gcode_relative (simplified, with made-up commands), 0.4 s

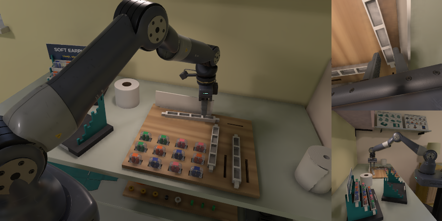R 686 -144 810, 4 -8 -100, 92 40 0, 29. Base. Camera -40 -365 1320, 72 39 -58, 50 -86 5

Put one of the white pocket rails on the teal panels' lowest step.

G91 G1 X-0.2 Y0.4 Z-26.5 A0.5 B0.1 C0.0 S29.0
